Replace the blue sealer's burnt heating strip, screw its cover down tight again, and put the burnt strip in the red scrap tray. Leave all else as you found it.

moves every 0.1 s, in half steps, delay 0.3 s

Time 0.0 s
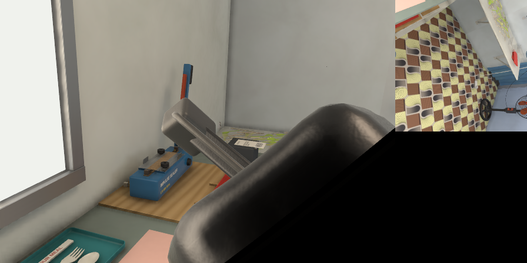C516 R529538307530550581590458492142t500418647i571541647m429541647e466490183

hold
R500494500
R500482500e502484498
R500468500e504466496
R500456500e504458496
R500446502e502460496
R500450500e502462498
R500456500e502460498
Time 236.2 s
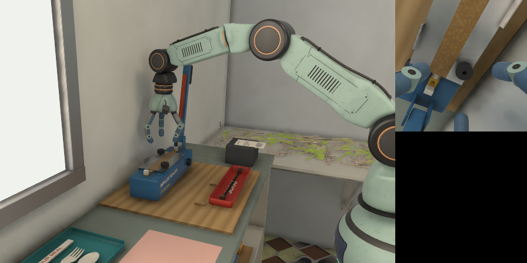C516 R477578513497600502405496532074t500455647i539523647m461523647e554497470

R590462461511498519500
R576468466507500514500
R560476471506500508500
R543482478504500504500
R529488486502500502500
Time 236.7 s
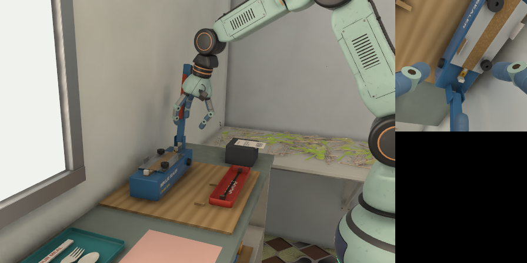C516 R500562502476596514409472530074t500455647i539523647m461523647e585468453

R514494495
hold
hold
hold
hold
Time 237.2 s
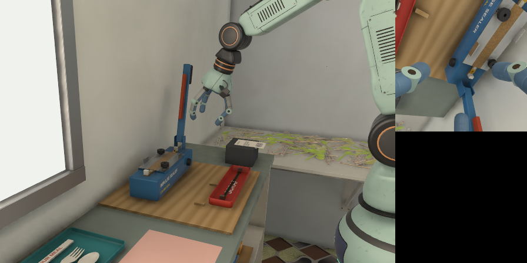C516 R511557498470594517411466529074t500455647i539523647m461523647e597462446

hold
hold
hold
hold
hold
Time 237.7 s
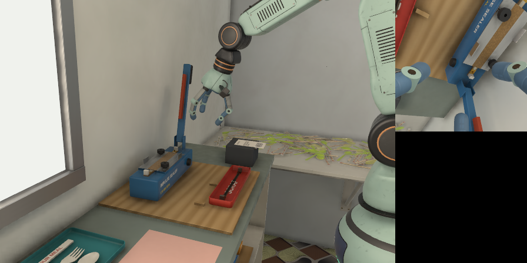C516 R511558498471594517410467529074t500455647i539523647m461523647e597463446

hold
hold
hold
hold
hold
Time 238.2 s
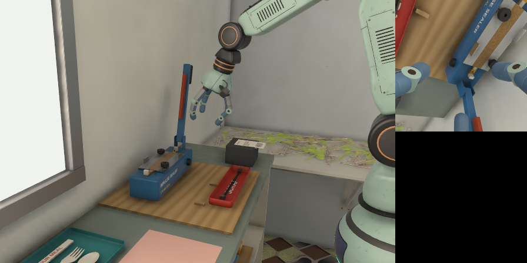C516 R511558498471594517410467529074t500455647i539523647m461523647e597463446

done
